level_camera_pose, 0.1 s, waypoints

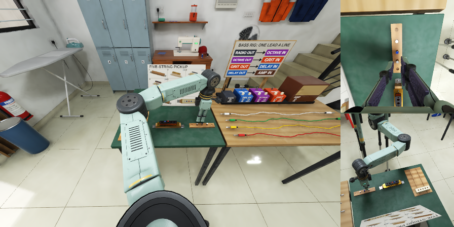R 180 476 489, 0 100 0, -2 0 -100, 18. Base. Camera 548, 0 67 74, 100 0 0
R545619372500600500498500400018 B500500500

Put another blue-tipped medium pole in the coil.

R550622372500600500501500400018
